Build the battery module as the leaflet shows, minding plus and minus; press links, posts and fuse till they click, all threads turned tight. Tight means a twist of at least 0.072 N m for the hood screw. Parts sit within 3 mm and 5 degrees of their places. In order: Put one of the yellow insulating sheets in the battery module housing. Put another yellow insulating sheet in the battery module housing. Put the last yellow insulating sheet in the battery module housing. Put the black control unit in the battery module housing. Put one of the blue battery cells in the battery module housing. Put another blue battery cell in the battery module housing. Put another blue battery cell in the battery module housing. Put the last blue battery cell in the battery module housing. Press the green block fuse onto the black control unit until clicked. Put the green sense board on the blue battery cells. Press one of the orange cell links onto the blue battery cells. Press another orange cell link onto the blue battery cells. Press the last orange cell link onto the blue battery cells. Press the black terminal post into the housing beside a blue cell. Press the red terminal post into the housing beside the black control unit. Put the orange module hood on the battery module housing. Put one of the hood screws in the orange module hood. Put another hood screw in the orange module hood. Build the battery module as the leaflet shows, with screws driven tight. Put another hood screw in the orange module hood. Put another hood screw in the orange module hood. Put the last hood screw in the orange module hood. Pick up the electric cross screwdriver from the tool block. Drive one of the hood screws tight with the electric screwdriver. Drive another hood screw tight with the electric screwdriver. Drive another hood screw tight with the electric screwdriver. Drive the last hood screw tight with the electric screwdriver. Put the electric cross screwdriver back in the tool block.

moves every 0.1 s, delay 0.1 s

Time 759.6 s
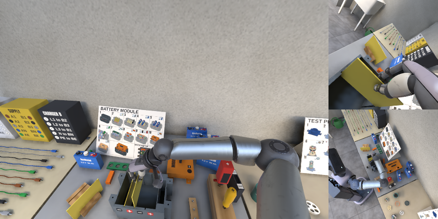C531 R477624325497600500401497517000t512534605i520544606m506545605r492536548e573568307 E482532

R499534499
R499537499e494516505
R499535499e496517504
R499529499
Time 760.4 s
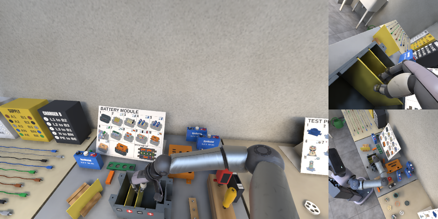C531 R477643325497600500401497517000t512533605i521545606m506545605r492536547e570576309 E482532

Rt500497500i500503500m501504500
Rt500496500i500504500m501504500
Rt500493500i499508500m500507500r500499503
Rm499505500r500499504
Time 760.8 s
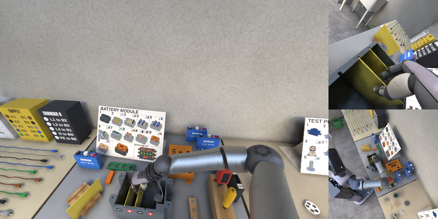C531 R477644325497600500401497517007t512530605i520548606m507550605r492536548e570576309 E482532

Rr500499505
Rr500499504
Rr500499504
hold
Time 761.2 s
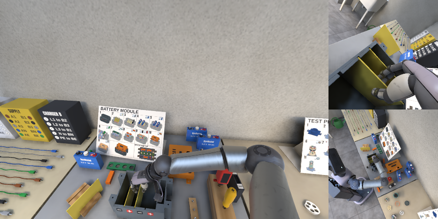C531 R477644325497600500401497517017t512525605i520554606m506554605r492534553e570576309 E482532

hold
hold
hold
hold
R498499499
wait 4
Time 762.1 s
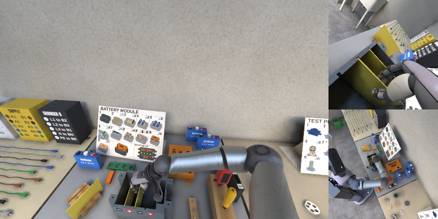C531 R477644325497600500401497517017t512525605i520554606m506554605r492534556e570576309 E482532

R499489499
R499478499
R498471499
R497472499
R493477498500501500500
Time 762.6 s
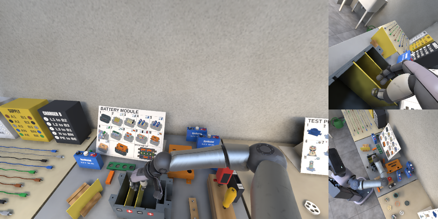C531 R477638325497600500401497517017t512525605i520554606m506554605r492534556e571573309 E482532

R489481498
R484487498500502500500
R479491498500503499500m500501500e482497508
R469497497500505499500
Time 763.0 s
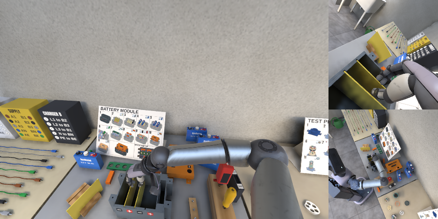C531 R474631325497600500402497518017t512525605i520554606m506554605r492534556e569570309 E482532

R457501496500507499500t500499499i500501499
R442503496500510499500
R431504495500511499500t500498500i500502500m500501500e431499514
R424505494500512499500e424502509
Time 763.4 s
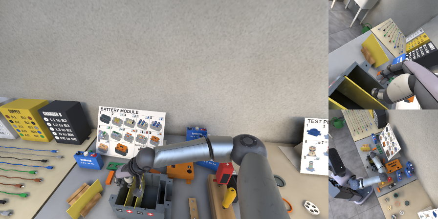C531 R464631324498600500403498524018t512524604i519554605m506555605r492534556e556569314 E482532

R423505493500512499500m500502500e423508503
R426505493500512499500
R432504494501511500500
R445503494501509500500
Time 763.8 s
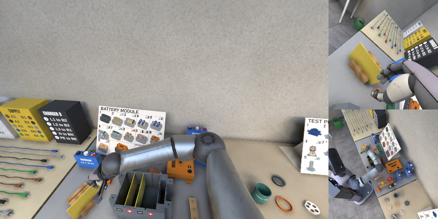C531 R439633323500600500407500537021t512523605i520556605m506556605r492534556e531570316 E482532

R460502496501506500500
R478501498
R490500499
hold
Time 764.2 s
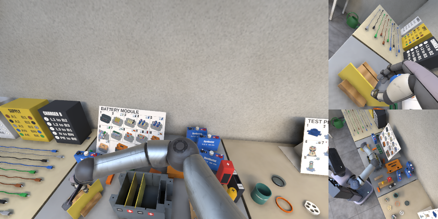C531 R421634321501600500411500546022t512523605i520556605m506557605r492534556e515572312 E482532

hold
hold
hold
R501500499500501500500
hold
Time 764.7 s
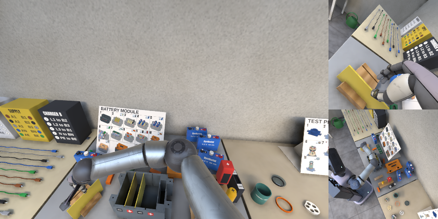C531 R420634321500600500411500546022t512522605i520556605m506557605r492534556e514572312 E482532

hold
R501499500
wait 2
R500499499
hold
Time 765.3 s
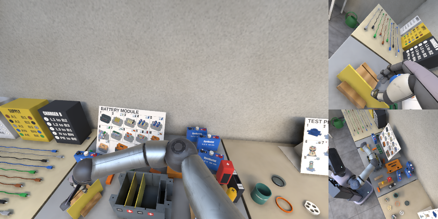C531 R420634321500600500412500547022t512522605i520556605m506557605r492534556e514572312 E482532

R500505498501500501500
R501514497501499502500e503511502
R502522496501499502500
R502525497501500502500
R501520498
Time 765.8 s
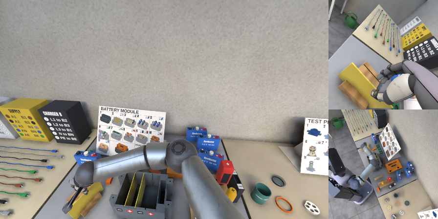C531 R421638321499600501411498546022t512522605i520556605m506557605r492534556e515574312 E482532

hold
hold
hold
R500500500t501506500i500495500m499495500
